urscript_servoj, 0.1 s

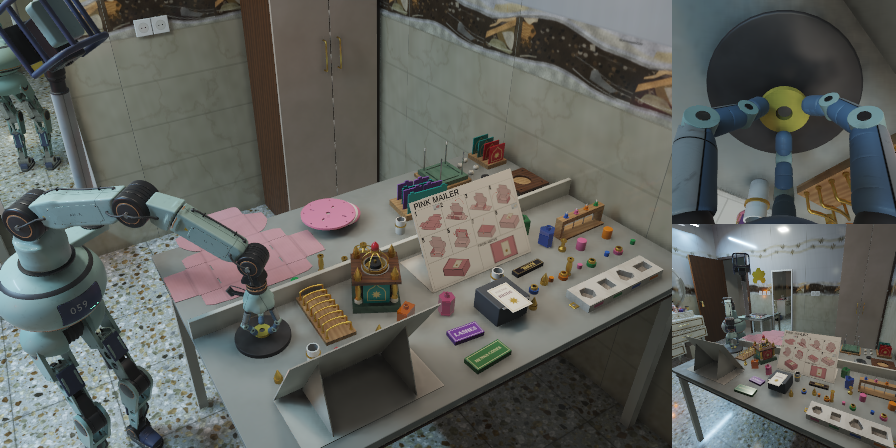R joints -20 66 50 -2 60 -54, 626 229 43, -1 0 -100, 27 96 -1, 36, tips 0 -25 145, 24 14 146, -23 13 145. Torso joints 308. Base. Camera 1569 -687 1271, -48 67 -56, 83 56 -4
servoj([-0.3420, 1.1557, 0.8698, -0.0359, 1.0434, -0.9394])
rq_move(190)
set_thumb([0.000, -0.025, 0.145])
set_index([0.024, 0.014, 0.146])
set_middle([-0.023, 0.013, 0.145])
set_torso([0.308])
set_base([0.000, 0.000, 0.0000])

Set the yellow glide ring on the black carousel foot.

servoj([-0.3419, 1.1628, 0.8675, -0.0361, 1.0380, -0.9394])
rq_move(217)
set_thumb([0.000, -0.007, 0.138])
set_index([0.001, 0.000, 0.133])
set_middle([-0.002, 0.001, 0.134])
